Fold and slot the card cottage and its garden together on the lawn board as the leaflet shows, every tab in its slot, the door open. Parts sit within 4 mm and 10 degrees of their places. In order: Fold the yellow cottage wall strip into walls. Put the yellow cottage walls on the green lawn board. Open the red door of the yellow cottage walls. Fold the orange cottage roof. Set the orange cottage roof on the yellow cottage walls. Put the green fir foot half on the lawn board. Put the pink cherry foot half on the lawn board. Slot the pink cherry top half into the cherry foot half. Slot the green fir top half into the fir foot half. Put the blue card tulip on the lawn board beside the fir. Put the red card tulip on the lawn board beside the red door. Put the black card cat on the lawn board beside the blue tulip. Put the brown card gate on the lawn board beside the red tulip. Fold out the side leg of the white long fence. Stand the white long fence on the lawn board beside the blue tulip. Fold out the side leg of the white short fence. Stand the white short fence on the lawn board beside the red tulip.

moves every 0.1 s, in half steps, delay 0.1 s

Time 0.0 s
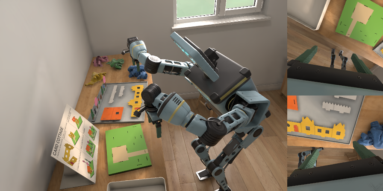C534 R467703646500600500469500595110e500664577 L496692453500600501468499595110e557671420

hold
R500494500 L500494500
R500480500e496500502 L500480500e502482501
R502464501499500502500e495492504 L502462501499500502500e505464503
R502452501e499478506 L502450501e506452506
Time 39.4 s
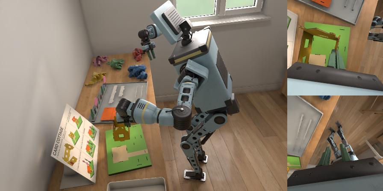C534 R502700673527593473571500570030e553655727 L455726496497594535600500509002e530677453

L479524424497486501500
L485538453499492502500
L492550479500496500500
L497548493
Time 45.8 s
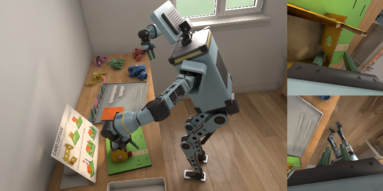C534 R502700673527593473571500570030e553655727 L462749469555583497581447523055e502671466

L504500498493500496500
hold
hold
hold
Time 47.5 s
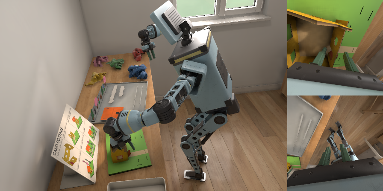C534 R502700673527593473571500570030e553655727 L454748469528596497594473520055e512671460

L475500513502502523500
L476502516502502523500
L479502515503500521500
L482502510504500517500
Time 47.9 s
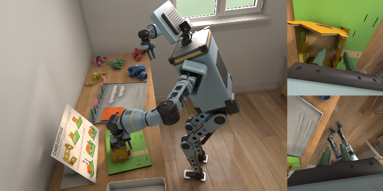C534 R502700673527593473571500570030e553655727 L449748472512599499598489519055e516672458

L490500505
L496500502501500503500
hold
hold
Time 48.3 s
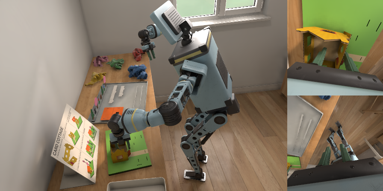C534 R502700673527593473571500570030e553655727 L447748473506600500598494519055e516672458

hold
L493502496499500506500
L485504493495500511500
L491512485490500508500
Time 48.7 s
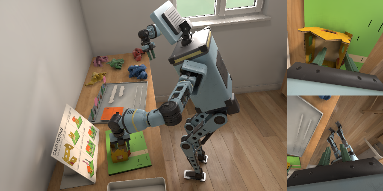C534 R502700673527593473571500570030e553655727 L446748472503600499598497519055e517672458

L502516478487502502500
L505516480487504499500
L504512486489506498500
L504508490489508498500
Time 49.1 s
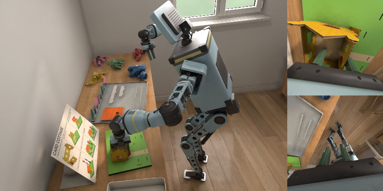C534 R502700673527593473571500570030e553655727 L446751468501599490599500517055e517673458

L504504493489510498500
L505504496490510501500
L505504496490510501500
L505504496489512498500
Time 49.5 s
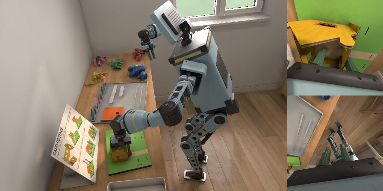C534 R502700673527593473571500570030e553655727 L447752467501598481600501509055e517673458

L505502496489512498500
L505502496491512499500
L504502493491512499500
L504502493493512500500
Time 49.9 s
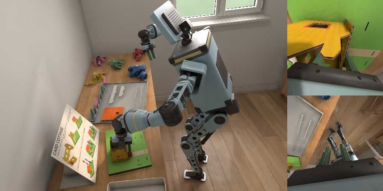C534 R502700673527593473571500570030e553655727 L448753466500597474600500499055e517673458

L504500493493512500500
L504500490493514500500
L503500492493514500500
L503500492494512501500
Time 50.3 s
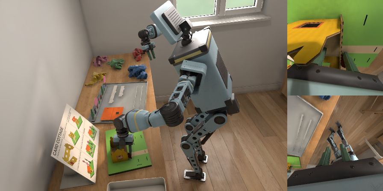C534 R502700673527593473571500570030e553655727 L449753465497595469599500489055e519673457

L503500492494510501500
L501500494496508500500
hold
hold
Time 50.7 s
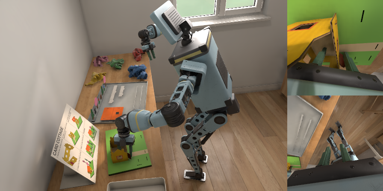C534 R502700673526593473571500570030e553655727 L449753464495594467599500484055e520673457

L499502497500498500500
L500502500504492500500
L499500506507488500500
L496500510510486499500
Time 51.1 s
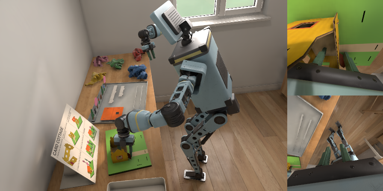C534 R502700673527593473571500570030e553655727 L449753464497595470599500489055e519673457

L495500511510484499500
L497498512512486500500
L497496512514490500500
L497494512516492501500
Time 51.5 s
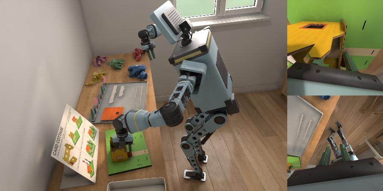C534 R502700673527593473571500570030e553655727 L449752467500598479600500499055e518673457

L497492512516492501500
L498492511516494501500
L498488511516496501500
L499468509514498500500
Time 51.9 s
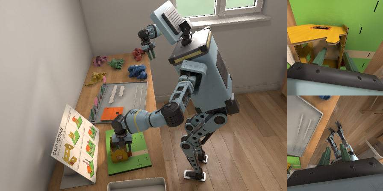C534 R502700673527593473571500570030e553655727 L448750470500600491600501504055e520673457

L501448506512502500500
L505438503510506499500
L508436503507510500500
L511448502504514500500
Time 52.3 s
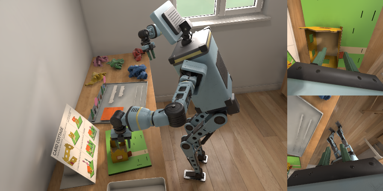C534 R502700673527593473571500570030e553655727 L449738471499600499600501500055e524673455

L514462500501514498500
L510482499499510497500
L503494499500504500500
L500500500
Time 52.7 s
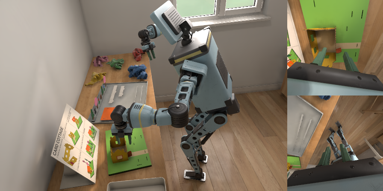C534 R502700673527593473571500570030e553655727 L451732471500600499600500492055e526673454

hold
hold
L500468500
L500438504500502500520
L496432526500510500500
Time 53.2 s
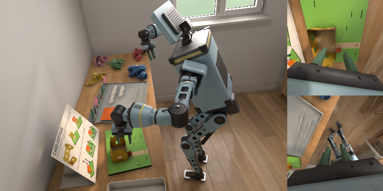C534 R502700673527593473571500570030e553655727 L451728471499600499600500492055e526672454

L490444550500520500500
L482468583498534499500
L476492607499544497500
L474504618501548498500
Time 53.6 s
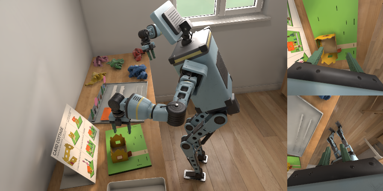C534 R502700673526593473571500570030e553655727 L448718485500600499596500473075e517670458

L476506619500550500500
L477508617500550500500e428482540
L477508617501548498500e428478547
L475512616502546501500
